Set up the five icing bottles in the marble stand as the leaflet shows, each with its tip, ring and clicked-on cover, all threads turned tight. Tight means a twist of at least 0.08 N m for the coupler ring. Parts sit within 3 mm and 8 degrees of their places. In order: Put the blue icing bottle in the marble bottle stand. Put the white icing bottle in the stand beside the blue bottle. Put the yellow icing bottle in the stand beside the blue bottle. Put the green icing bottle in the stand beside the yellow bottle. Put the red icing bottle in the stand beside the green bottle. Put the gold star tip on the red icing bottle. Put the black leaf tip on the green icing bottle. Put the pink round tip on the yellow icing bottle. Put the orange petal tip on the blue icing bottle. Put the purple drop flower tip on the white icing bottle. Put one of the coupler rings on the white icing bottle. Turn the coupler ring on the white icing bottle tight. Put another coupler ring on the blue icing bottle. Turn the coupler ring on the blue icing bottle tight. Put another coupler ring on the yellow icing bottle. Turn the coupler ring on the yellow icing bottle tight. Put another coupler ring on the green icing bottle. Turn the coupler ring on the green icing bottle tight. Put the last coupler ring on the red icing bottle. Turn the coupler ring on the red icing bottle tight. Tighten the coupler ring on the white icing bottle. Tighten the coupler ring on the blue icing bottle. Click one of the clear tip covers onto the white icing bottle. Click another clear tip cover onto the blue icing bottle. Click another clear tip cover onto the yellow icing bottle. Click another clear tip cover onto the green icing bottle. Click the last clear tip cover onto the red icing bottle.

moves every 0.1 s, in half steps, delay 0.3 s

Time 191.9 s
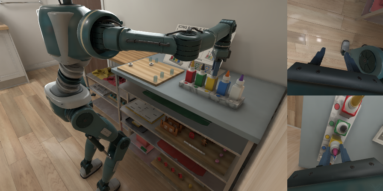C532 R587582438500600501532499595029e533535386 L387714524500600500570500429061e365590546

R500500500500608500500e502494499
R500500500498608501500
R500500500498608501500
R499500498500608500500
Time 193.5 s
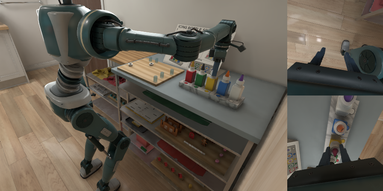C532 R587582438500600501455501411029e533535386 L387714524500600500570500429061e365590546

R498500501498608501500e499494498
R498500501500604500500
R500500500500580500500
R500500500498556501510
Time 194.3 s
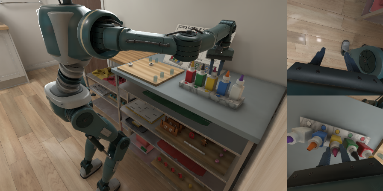C532 R587582438500600500406500534029e533535386 L387714524500600500570500429061e365590546

hold
R500500500500454500500
R500500500500410500500
R500500500501396502500
R500500500501394502500
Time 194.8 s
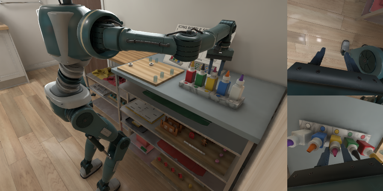C532 R587582438500600500407500537036e533535386 L387714524500600500570500429061e365590546

R500500500500394500500
R500500500500394500500
R500500500501394502500
R500500500501394502500
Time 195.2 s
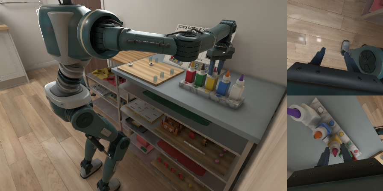C532 R587582438499600500406499465036e533535387 L387714524500600500570500429061e365590546

R500500500502396499500e500494496
R500500500502394499500
R500500500500394500500
R500502500500394500500
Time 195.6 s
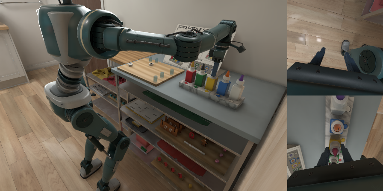C532 R587582438499600500461500408036e533536387 L387714524500600500570500429061e365590546

R500500500501394502500
R500500500501394502500
R500500500500394500500
R500500500500394500500
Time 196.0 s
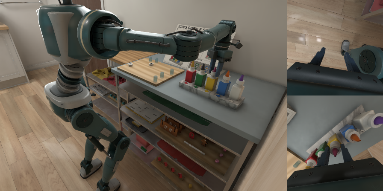C532 R587583438500600500540500409036e533535386 L387714524500600500570500429061e365590546

R500500500501392502500
R500500500501394502500e501492497
R500500500501394502500
R500498500503394501500
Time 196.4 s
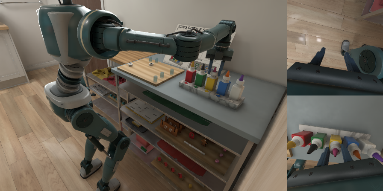C532 R587582438500600500594500467036e533535386 L387713524500600500570500429061e365590546

R500500500503394501500
R500500500500394500500
R500500500500396500500
R500500500500394500500
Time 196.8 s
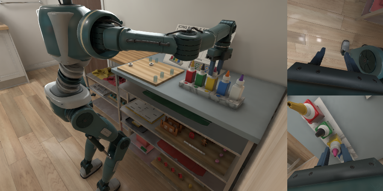C532 R587582438499600500589500546036e533535386 L387714524500600500570500429061e365590546

R499500498500392500500
R500500500501398502500
R500500500501420502500
R500500500500446500500
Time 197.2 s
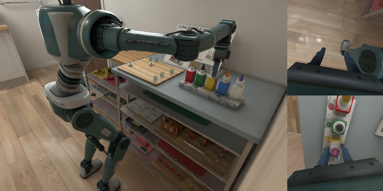C532 R587582438500600500529500596036e533535386 L387714524500600500570500429061e365590546

R500500500500472500500
hold
hold
R500500500500500500496
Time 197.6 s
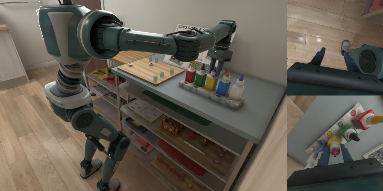C532 R587582438499600500468500595036e533535386 L387714524500600500570500429061e365590546

hold
hold
R500500500500502500496
hold
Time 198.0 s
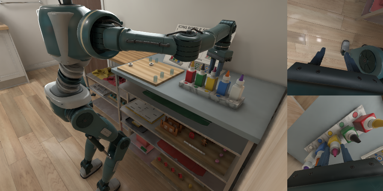C532 R587582438499600500464499593032e533535386 L387713524500600500570500429061e365590546

R500500500500500500496
hold
hold
hold
hold
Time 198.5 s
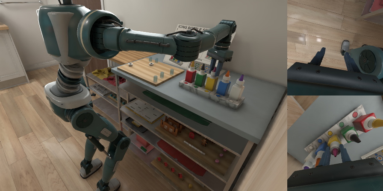C532 R587582438499600500465499593029e533535386 L387713524500600500570500429061e365590546

R500500500499546498500
R500500500499590498500e501494497
R500500500500602500500
R500500500500606500500
R500500500498608501500
R499500498497606499500
